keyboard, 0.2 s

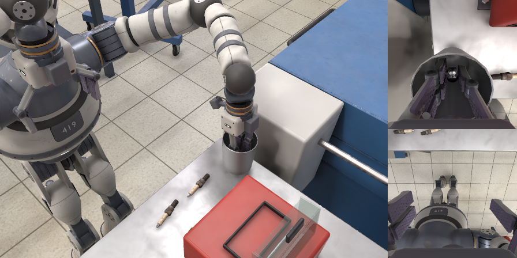R -247 515 508, 0 100 0, -69 0 -73, 120. L 117 770 616, 8 99 -7, -68 0 -73, 20. Camera 825, 0 74 67, 100 0 0

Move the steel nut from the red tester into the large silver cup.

L> f7 i1 z10
